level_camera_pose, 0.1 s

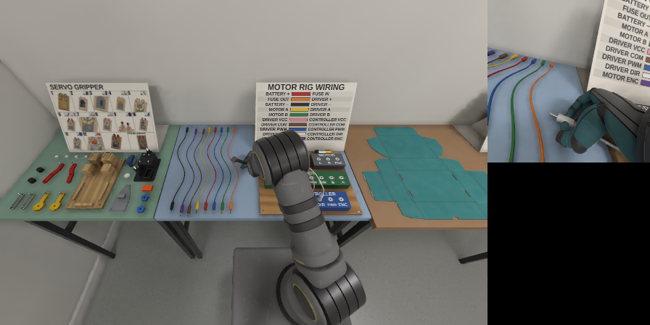R 0 703 546, -44 87 20, 41 0 91, 3, tips 15 26 90, 16 46 92, 5 36 61. Base. Head 0 52. Camera 702, 0 79 62, 100 0 0
R500676386456587520541500591003t500500500i500500500m500500500 B500500500 E500500

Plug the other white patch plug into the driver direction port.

R500675386456587520541500591000t501509496i501492495m500500497
